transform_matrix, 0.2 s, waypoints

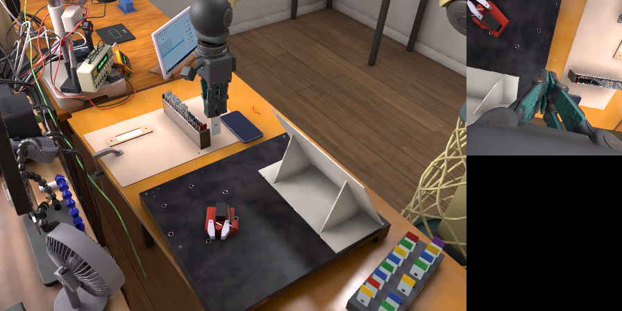R 672 -491 222, 0 1 -100, -19 -98 -1, 0. Base. Camera 1157 195 824, -46 -59 -67, -78 62 -1
matrix: 0.982 -0.188 -0.004 0.672 -0.188 -0.982 0.006 -0.491 -0.005 -0.006 -1.000 0.222; gripper: 0.000
base: 0.000 0.000 0.000

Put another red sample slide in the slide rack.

matrix: 0.993 -0.119 -0.002 0.656 -0.119 -0.993 -0.005 -0.539 -0.002 0.006 -1.000 0.221
